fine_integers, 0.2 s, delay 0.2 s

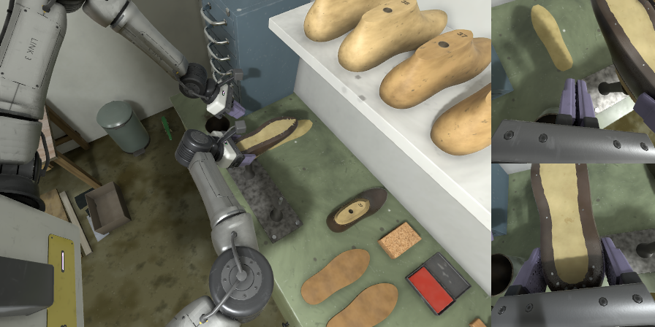R 510 241 1042, 75 12 -65, 16 -99 1, 70. L 549 374 1050, 63 -30 -72, -43 -90 1, 2. Base. Camera 398 -128 1645, 15 46 -87, 93 -36 -3
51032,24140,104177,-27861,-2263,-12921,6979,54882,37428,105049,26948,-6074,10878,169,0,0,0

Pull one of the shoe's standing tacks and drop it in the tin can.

52413,24013,103725,-27854,-2140,-12975,5813,49936,41953,99145,28208,-3343,11190,0,2,-3,2
